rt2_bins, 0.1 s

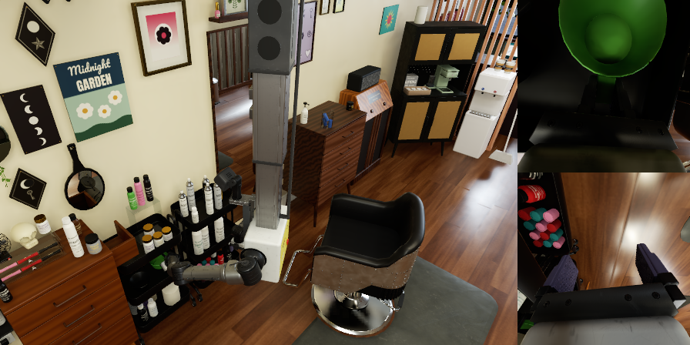R 240 -269 454, 0 0 -100, -97 26 0, 94. L 655 -48 442, 49 -29 -82, -51 -86 0, 23. Base. Camera -252 1314 2163, 19 -81 -55, -97 -23 1

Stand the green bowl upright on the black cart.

0 128 128 128 128 128 128 0 128 128 127 129 129 128 130 128 128 128
